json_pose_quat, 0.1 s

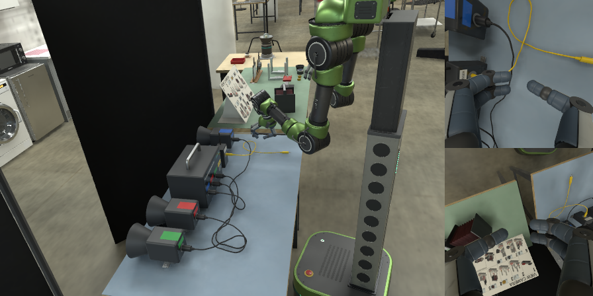R 363 -470 289, 24 26 -93, -9 96 25, 32, tips 0 -25 129, 12 24 130, -12 24 130. L 463 1 130, 41 -4 -91, -84 -41 -36, 23, tips 0 21 129, 12 -19 131, -12 -19 131. Base. Camera -215 1438 983, 47 -74 -49, -87 -49 -10
{"right": {"position": [0.363, -0.470, 0.289], "rotation": [0.126, -0.029, 0.983, 0.130], "gripper": 0.032, "thumb": [0.000, -0.025, 0.129], "index": [0.012, 0.024, 0.130], "middle": [-0.012, 0.024, 0.130]}, "left": {"position": [0.463, 0.001, 0.130], "rotation": [0.096, -0.819, 0.533, -0.189], "gripper": 0.023, "thumb": [0.000, 0.021, 0.129], "index": [0.012, -0.019, 0.131], "middle": [-0.012, -0.019, 0.131]}, "base": [0.000, 0.000, 0.000]}

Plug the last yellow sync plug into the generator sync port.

{"right": {"position": [0.362, -0.470, 0.289]}, "left": {"position": [0.440, -0.023, 0.122], "rotation": [0.056, -0.899, 0.427, -0.080], "thumb": [0.000, 0.020, 0.129], "index": [0.012, -0.020, 0.131], "middle": [-0.012, -0.020, 0.130]}}
